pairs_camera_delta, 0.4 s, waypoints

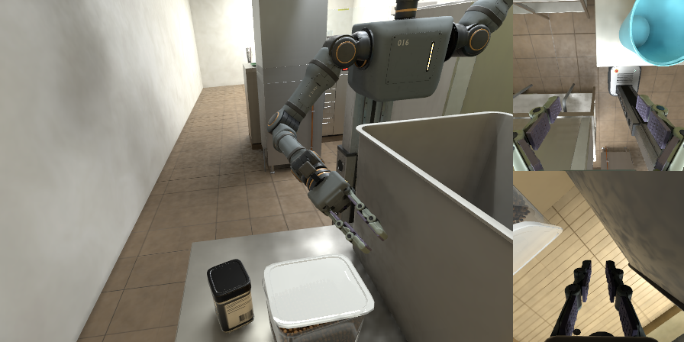R 188 109 437, 29 52 -81, 70 -69 -19, 22. L 855 -273 597, 7 88 46, -99 11 -5, 106. Camera 540, -7 -88 -46

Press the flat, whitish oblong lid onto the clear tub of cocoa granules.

R: position x=-38 y=+30 z=-1 rotation rx=+10.7 ry=-17.4 rz=+22.1 | L: position x=+0 y=+0 z=+0
